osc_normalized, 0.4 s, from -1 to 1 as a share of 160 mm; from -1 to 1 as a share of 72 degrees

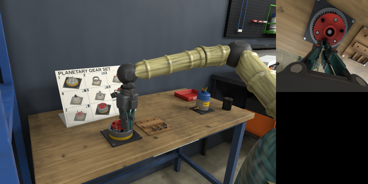R 690 -25 80, 1 0 -100, 9 -100 0, 8. Base. Camera 66 376 473, 77 -56 -31, -58 -81 3

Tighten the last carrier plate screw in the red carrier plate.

[0.037, 0.099, 0.006, 0.003, 0.004, -0.635, 1.00, 0.000, 0.000, 0.000]
